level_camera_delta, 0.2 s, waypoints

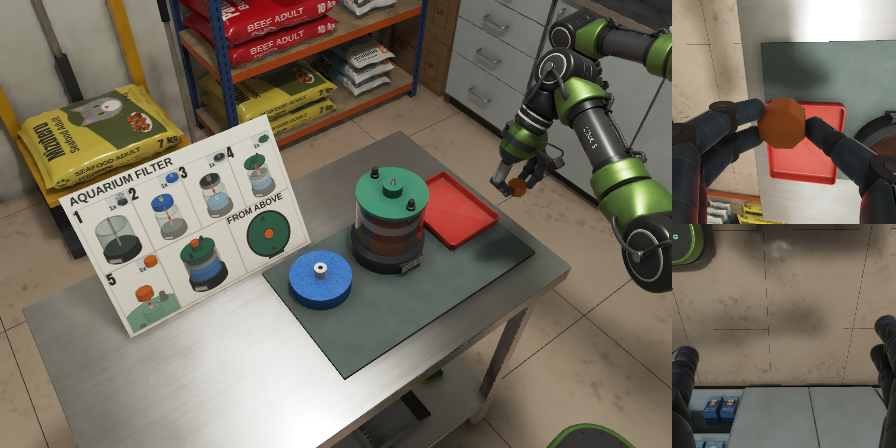R 545 828 1042, 0 100 0, -65 0 76, 126, tips 0 -75 146, 12 74 147, -12 74 147. L 349 751 788, 15 99 8, -86 17 -47, 28, tips 0 23 145, 12 -22 145, -12 -22 146. Base. Camera 966, 0 74 67, 100 0 0

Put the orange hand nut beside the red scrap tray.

R500500500 L513553498501509499485t500491498i500507498m500507498 B500500500
